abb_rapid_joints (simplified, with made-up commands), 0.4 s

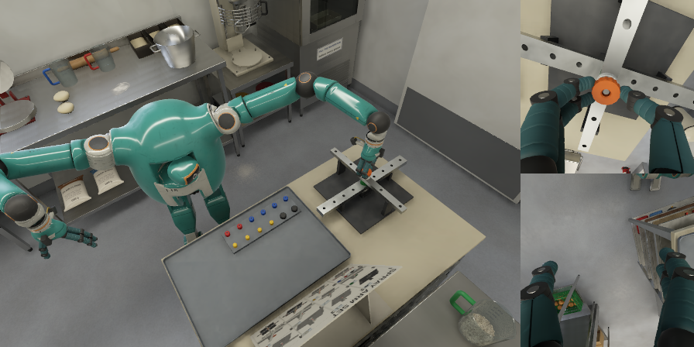R joints 91 105 -63 121 113 -96 -51, 337 -375 221, 0 -1 -100, 0 100 -1, 126, tips 0 -75 146, 12 74 147, -12 74 147. L joints 41 107 -44 68 -67 84 98, 340 684 139, 2 -2 -100, -50 86 -3, 29, tips 0 23 145, 12 -23 146, -12 -22 146. Torso joints 475. Base. Camera 999 162 1099, -64 11 -76, 29 95 -10
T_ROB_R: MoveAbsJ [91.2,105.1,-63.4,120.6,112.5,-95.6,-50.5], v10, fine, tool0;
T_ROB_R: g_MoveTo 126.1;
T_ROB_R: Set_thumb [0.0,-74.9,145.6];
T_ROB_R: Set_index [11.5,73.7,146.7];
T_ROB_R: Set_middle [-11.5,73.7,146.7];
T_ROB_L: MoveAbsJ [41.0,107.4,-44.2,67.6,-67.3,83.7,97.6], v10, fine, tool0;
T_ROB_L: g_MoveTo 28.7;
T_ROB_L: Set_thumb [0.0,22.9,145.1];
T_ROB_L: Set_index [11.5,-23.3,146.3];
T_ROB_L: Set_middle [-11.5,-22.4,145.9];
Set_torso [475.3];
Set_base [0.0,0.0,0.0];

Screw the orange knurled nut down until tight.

T_ROB_R: Set_index [11.5,73.6,146.8];
T_ROB_R: Set_middle [-11.5,73.6,146.8];
T_ROB_L: MoveAbsJ [41.0,105.7,-41.7,66.4,-70.1,86.6,43.9], v30, fine, tool0;
T_ROB_L: g_MoveTo 13.7;
T_ROB_L: Set_thumb [0.0,13.3,142.1];
T_ROB_L: Set_index [11.5,-14.6,143.7];
T_ROB_L: Set_middle [-11.5,-15.8,144.0];
